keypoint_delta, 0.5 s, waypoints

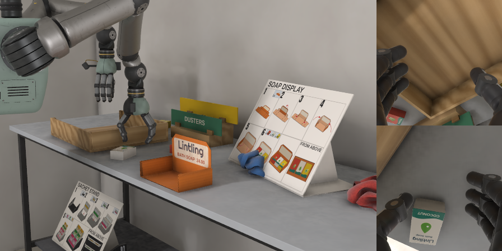R -183 401 1852, 0 100 -1, 99 0 -14, 66, tips 0 -43 145, 23 41 147, 0 41 147, -23 41 147. L -313 279 2063, -1 100 0, 14 0 99, 79, tips 0 49 145, 23 -48 147, 0 -47 147, -23 -48 147. Base. Camera 453, 0 19 98, 100 0 0

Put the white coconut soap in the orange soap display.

R464480444500499521499499480t500500500i500500500m500501500r500500500 L499500499502499505500499496t500500500i500500500m500500500r500500500 B500500500
